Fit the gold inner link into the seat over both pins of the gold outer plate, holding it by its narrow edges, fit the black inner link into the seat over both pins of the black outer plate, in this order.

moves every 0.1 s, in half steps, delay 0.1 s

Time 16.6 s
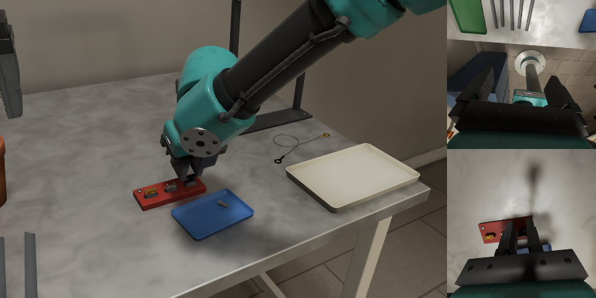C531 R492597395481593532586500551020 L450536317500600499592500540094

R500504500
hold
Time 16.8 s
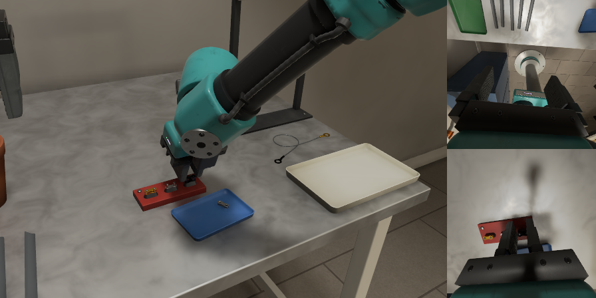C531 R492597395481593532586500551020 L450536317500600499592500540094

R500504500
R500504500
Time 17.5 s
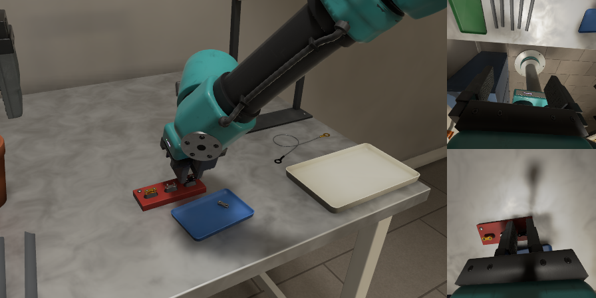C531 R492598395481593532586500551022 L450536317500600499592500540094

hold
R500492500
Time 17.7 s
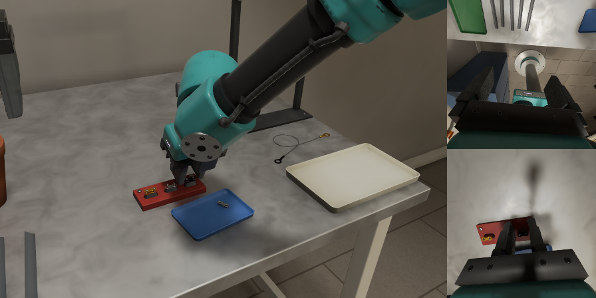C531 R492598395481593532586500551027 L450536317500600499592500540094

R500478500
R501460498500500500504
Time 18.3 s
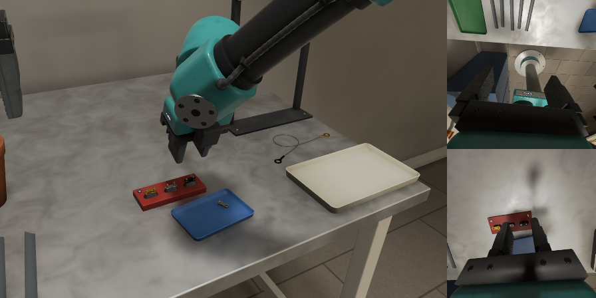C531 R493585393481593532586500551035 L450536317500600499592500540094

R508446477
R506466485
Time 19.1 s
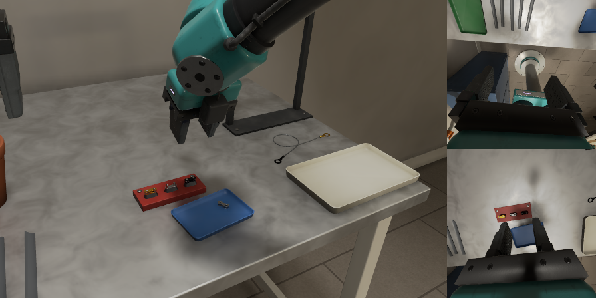C531 R495575389481593532586500551040 L450536317500600499592500540094

hold
hold
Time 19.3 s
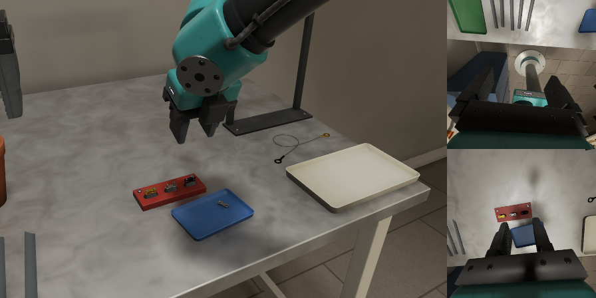C531 R495575389481593532586500551040 L450536317500600499592500540094

hold
hold
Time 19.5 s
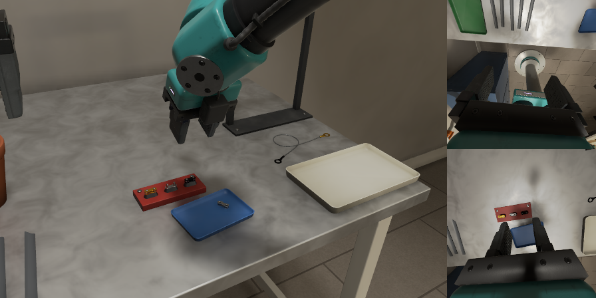C531 R495575389481593532586500551040 L450536317500600499592500540094

done
